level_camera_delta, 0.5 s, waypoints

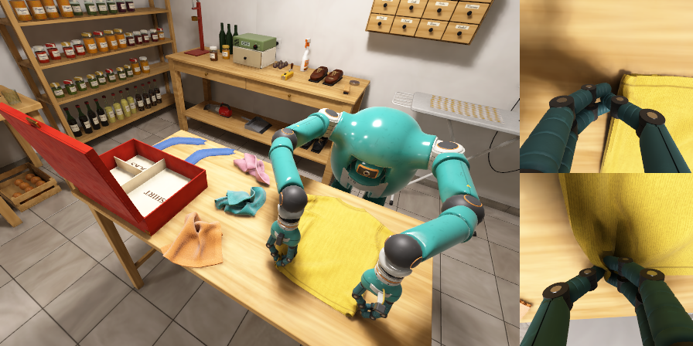R 95 681 422, -6 99 -12, 85 -1 -52, 0, tips 0 -9 146, 12 4 146, -12 4 148. L 318 683 279, -7 99 -12, -86 0 51, 0, tips 0 1 144, 12 -2 146, -12 1 145. Base. Camera 714, 3 63 78, 100 -5 0

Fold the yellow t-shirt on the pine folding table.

R493500502t500530482i500479489m500475486 L499493502500500500523t500523501i500483501m500479503
